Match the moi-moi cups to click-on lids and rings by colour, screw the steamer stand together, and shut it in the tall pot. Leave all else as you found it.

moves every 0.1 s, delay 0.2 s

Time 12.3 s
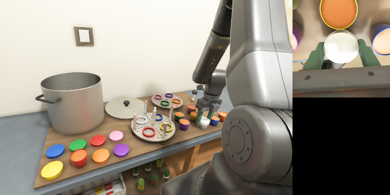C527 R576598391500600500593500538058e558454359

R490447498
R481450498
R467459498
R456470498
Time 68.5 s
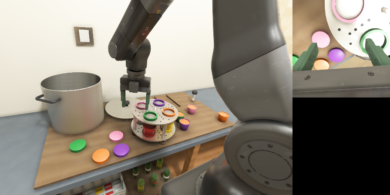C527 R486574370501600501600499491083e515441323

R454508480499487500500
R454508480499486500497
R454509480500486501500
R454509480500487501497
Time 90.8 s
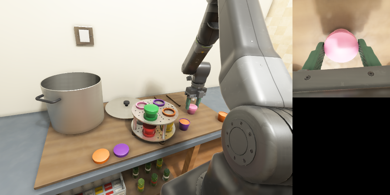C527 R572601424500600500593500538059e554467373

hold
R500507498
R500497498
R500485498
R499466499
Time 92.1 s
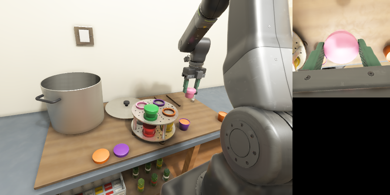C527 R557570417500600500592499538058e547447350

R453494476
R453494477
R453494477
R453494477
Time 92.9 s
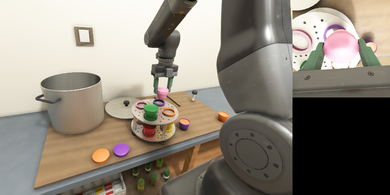C527 R516565396501600500592499538058e531440333

R460496480
R471503486
R484510492
R494508497
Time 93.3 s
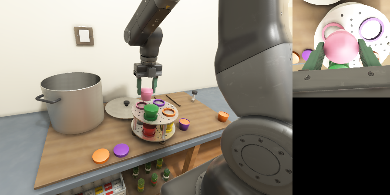C527 R499565388501600500592499538058e524440328

hold
R501499499
hold
hold
hold
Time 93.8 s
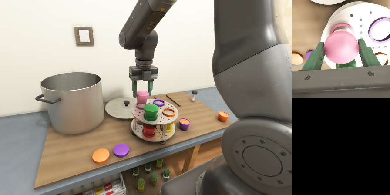C527 R498567387500600500592500538058e523441329

R502500499
hold
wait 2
R501505500
R502511500
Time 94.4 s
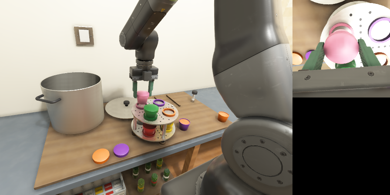C527 R498567387500600500592500538058e523441329

R501513500
R501511499500500500513
R501507499
hold
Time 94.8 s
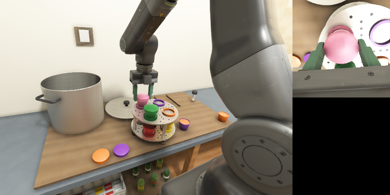C527 R498572387500600500592500538058e521443332

hold
hold
hold
hold
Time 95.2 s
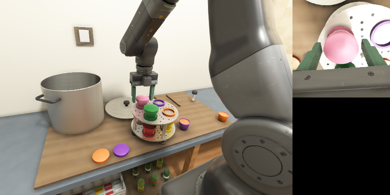C527 R498573387500600500592500538071e520443333

hold
R500488499
R500475499
R498463496500499500500
R494460491500496500500
R485478478500491500500
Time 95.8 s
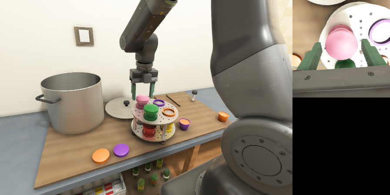C527 R498566387500600500592500538071e524439327

R477503466500487500500
R472520461500485500500
R473525462500484500500
R474526462500484500500
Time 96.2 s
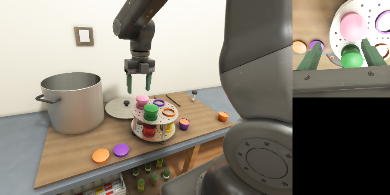C527 R491561377500600500586499551071e523437319

R473526462500485501500
R473525462500485501500
R474525462499485500500
R474526463499485500500
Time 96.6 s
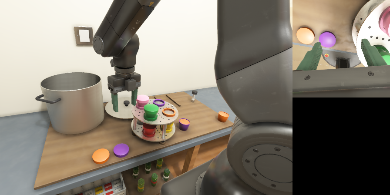C527 R479572360500600501572499570071e513440316

R474527464500485501500
R476528467500486501500
R481530472499489500500
R489528483499493500500
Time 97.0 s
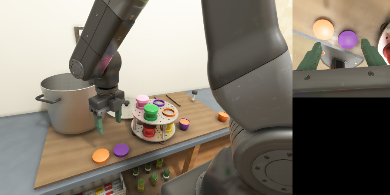C527 R468584344500600501554499584071e499446312

R496522493500497501500
R500512498
hold
hold
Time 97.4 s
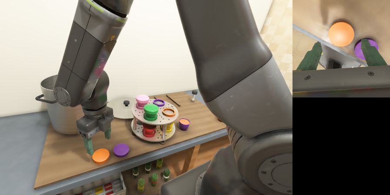C527 R463595338500600500546499589071e490452311

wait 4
R501499501
hold
hold
hold
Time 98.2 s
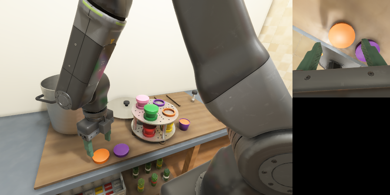C527 R463595338500600500546500589071e490452312

R502508500
R502517500
R502523500
R501523500
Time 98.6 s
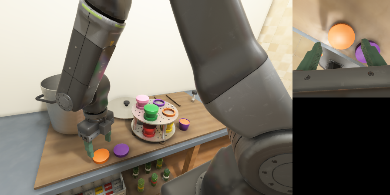C527 R463599338500600500546500589071e487454313

R501519500
R501514500
R501507500
hold
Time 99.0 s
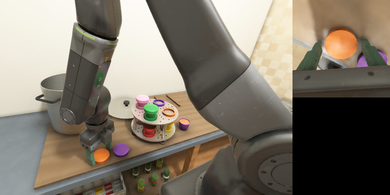C527 R463607338500600500546500589071e481460315

hold
R501499499500500500473
hold
hold
hold
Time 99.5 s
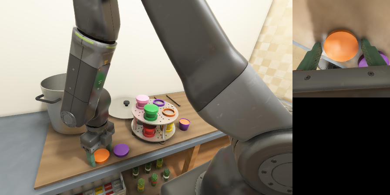C527 R463608338500600500546500589071e480461315

hold
hold
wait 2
R501487500
R501473500
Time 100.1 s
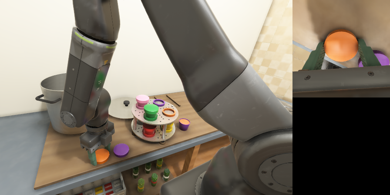C527 R463608338500600500546500589058e480461315

R502458500
R502449500
R502444499
R501444499
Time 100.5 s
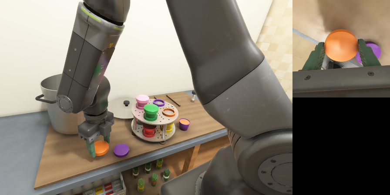C527 R463592338500600500546500589058e493449311

R502444500
R507446503500501500500
R520453509500503500500
R533464515500504500500
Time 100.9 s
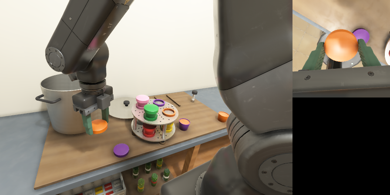C527 R465568338500600501547500588058e513437304

R543481519500505500500
R549497522500506499500
R551506523500507499500
R552508523500507500500
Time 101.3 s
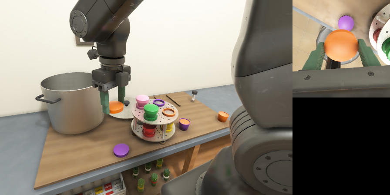C527 R481558346500600500553500585058e529432303

R552508523500507500500
R552508524501507499500
R551509524501507499500
R552509523500507499500
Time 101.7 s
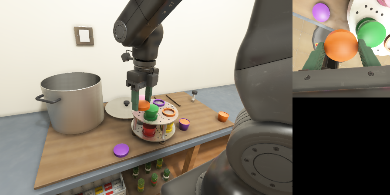C527 R503561357499600500562501579058e535432307

R552509524500507499500
R551509524501507499500
R551509523501507499500
R552509523501507500500
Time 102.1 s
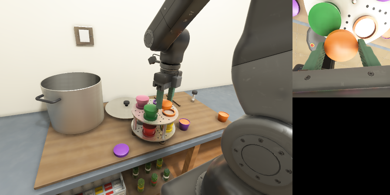C527 R525565367500600500570501572058e539432314

R552509524500507500500
R552509524500507499500
R551509524501507499500
R551509524501507499500
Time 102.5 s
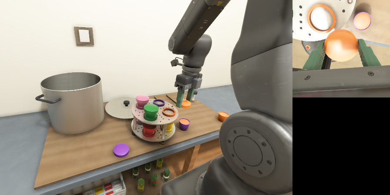C527 R547569378499600499577501564058e544435324

R552509524500506499500
R552509524500506499500
R551509523500507499500
R551509523501507499500
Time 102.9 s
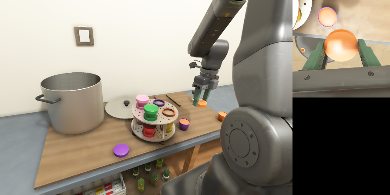C527 R569572388499600500583501556058e553439336

R551509524501507499500
R551508524500507499500
R551508523500507499500
R550510522501507499500
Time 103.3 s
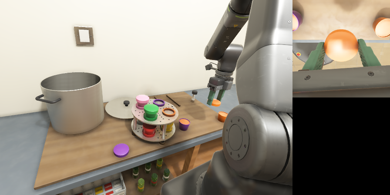C527 R591576399500600500588501547058e564445347

R544519519501506500500
R535527515500505500500
R521529509
R508524504
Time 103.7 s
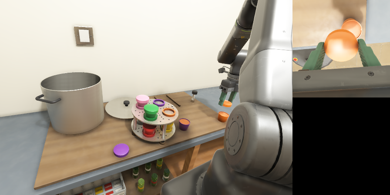C527 R610584408499600500592501539058e576455358

R501513501501500499500
R499504499
hold
hold
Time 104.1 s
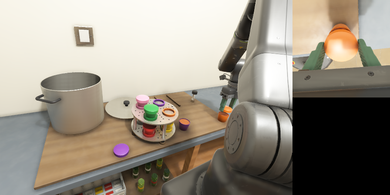C527 R612591409500600500592500538058e578460362

hold
hold
R499499499
R498499498
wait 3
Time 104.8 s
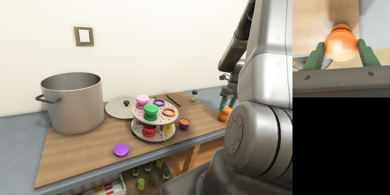C527 R612591409500600500592500538058e578459362

R500507499
R500515500
R500517500
R500514500
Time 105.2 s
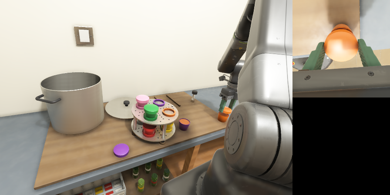C527 R612594409500600500592500538058e578462364

R500512499
R500511499
R499511499
R499513499
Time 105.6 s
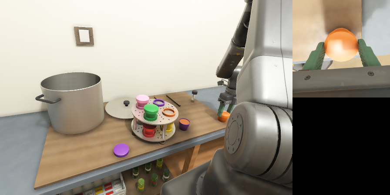C527 R612599409500600500592500538058e580465367

R499513499
hold
hold
hold
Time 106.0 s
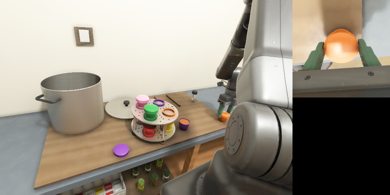C527 R612601409500600501592500538059e580466367

R499497498
R497483498
R489466495
R478457490
R464464485
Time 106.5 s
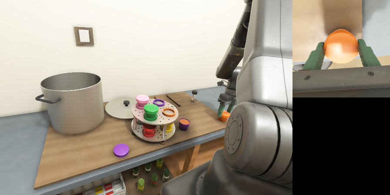C527 R611596409500600500592500538058e577461363

R454476482
R450483481
R449484481
R449484480
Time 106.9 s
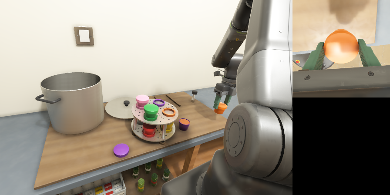C527 R595583402500600500592499538058e565449352

R449485480
R449485480
R449485480
R449484480
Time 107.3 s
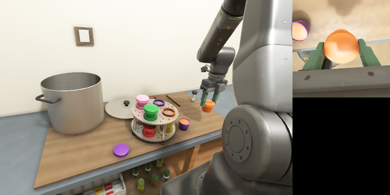C527 R573577394501600500592499538058e553442342

R448484480
R448485480
R449485481
R451485482
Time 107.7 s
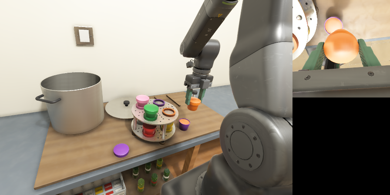C527 R551570385501600501592499538058e544436329

R454487483
R466497487
R480506492
R491507497
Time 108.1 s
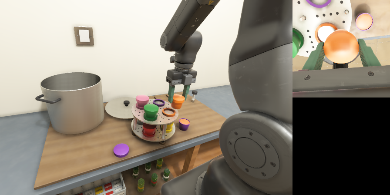C527 R531565377501600501592499538058e539434320

hold
hold
hold
hold
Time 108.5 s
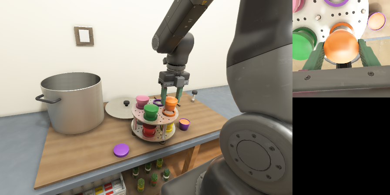C527 R528567376500600500592500538058e537434321

hold
R501500500
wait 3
R500505500
R500511500
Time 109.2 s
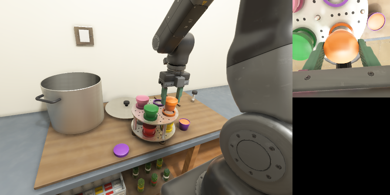C527 R528567376500600500592500538058e537435321

R501513500
R501512500500500500514
R500507499
hold
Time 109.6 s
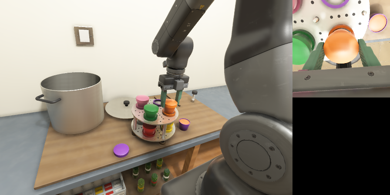C527 R528572376500600500592500538058e535436326

hold
hold
hold
hold
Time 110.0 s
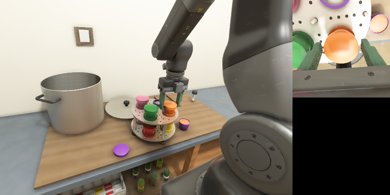C527 R528573376500600500592500538072e535437326

hold
R500487500
R499474499
R493466494500497500500
R483467488500493500500
R469481480500489500500
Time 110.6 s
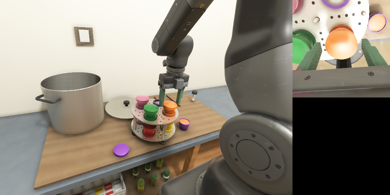C527 R527566376500600500592500539072e538433318

R458497473500485500500
R453505471500483500500
R453506470500482500500
R453506470499482500500
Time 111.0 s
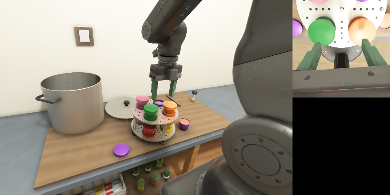C527 R513560367500600501584499555072e537432309

R453508470499483501500
R455514472500484501500
R459523474500485501500
R468536480499488501500
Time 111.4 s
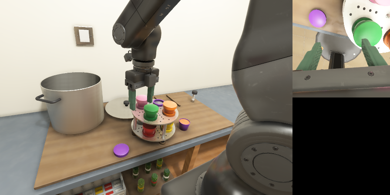C527 R493563354501600501567499574072e528433307

R479546487499492501500
R490552494500496501500
R497551498
R500540499
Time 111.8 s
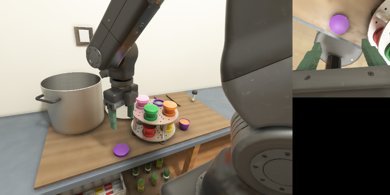C527 R481579346500600500555500584072e508441313

R501527500500500500500
R502514500
R501504500
hold
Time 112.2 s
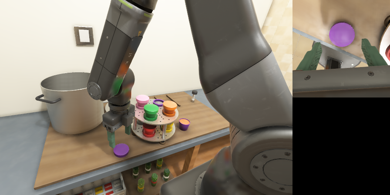C527 R480595346501600500554499584072e497449319

hold
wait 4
R502499500
hold
hold
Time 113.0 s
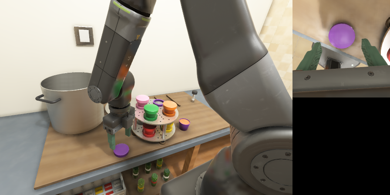C527 R480595346500600500554499584072e497449319

R501500499
R501505499
R501513500
R501519500
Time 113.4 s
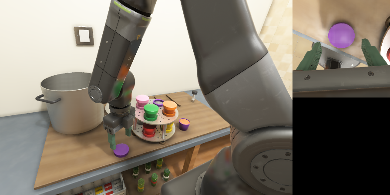C527 R481596346500600500554499584072e496450319

R501523500
R501522500
R501517500
R501510500
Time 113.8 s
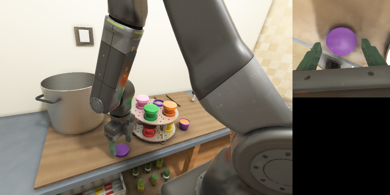C527 R481605346501600500554499584072e488457323

hold
hold
R501499500500500500473
hold
